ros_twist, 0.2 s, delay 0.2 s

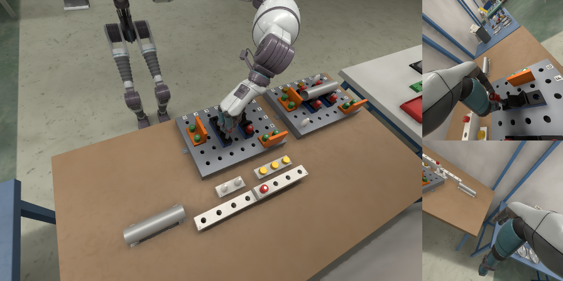R 542 -404 316, 0 0 -100, 100 0 0, 119, tips 21 -14 152, 30 130 154, 6 130 155. L 860 208 153, 14 1 -99, -34 94 -4, 8, tips 21 -38 152, 24 -77 154, 9 -56 78. Base. Camera 1169 -41 674, -45 27 -85, 38 92 9

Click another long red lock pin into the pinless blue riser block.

right_twist: {linear: {x: 0.000, y: 0.000, z: 0.000}, angular: {x: 0.00, y: 0.00, z: 0.00}}
right_gripper: {position: 0.119}
right_thumb: {thumb_x: 0.000, thumb_y: 0.000, thumb_z: 0.000}
right_index: {index_x: 0.000, index_y: 0.000, index_z: 0.000}
right_middle: {middle_x: 0.000, middle_y: 0.000, middle_z: 0.000}
left_twist: {linear: {x: 0.005, y: 0.006, z: -0.039}, angular: {x: -0.04, y: 0.02, z: 0.00}}
left_gripper: {position: 0.000}
left_thumb: {thumb_x: 0.000, thumb_y: 0.000, thumb_z: 0.000}
left_index: {index_x: 0.000, index_y: 0.000, index_z: 0.000}
left_middle: {middle_x: 0.000, middle_y: 0.000, middle_z: 0.000}
cmd_vel: {linear: {x: 0.000, y: 0.000}, angular: {z: 0.00}}
